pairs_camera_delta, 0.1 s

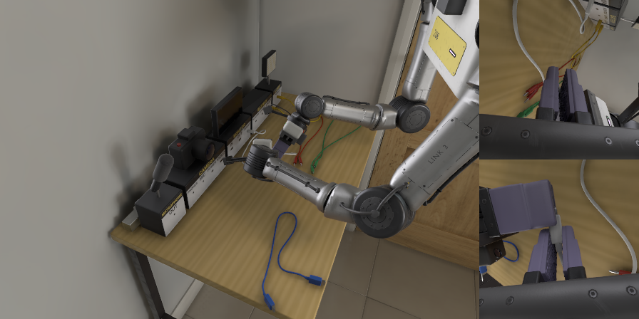R 120 -24 1043, -53 82 21, 12 -17 98, 11. L 75 -25 1039, 12 -17 98, 4 -98 -17, 6. Base. Camera 1493, -2 -78 -62

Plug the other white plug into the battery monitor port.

R: position x=+0 y=+0 z=+0 rotation rx=-0.1 ry=-0.1 rz=-0.1 grip=-11 | L: position x=+0 y=+0 z=+1 rotation rx=+0.0 ry=-0.1 rz=+0.0 grip=+24
